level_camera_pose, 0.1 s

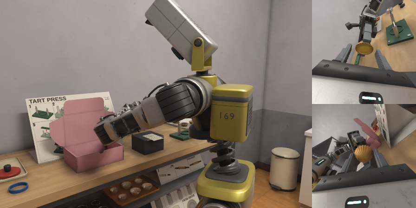R -28 282 1299, -68 0 -74, -57 64 52, 55. L -41 278 1279, 45 22 87, 47 76 -44, 70. Base. Camera 434, 0 18 98, 100 0 0
R493570575432500426443564552055 L490570570545522587547576456070 B500500500

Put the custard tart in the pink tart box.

R493570575432500426443564552053 L491570571545522587547576456070
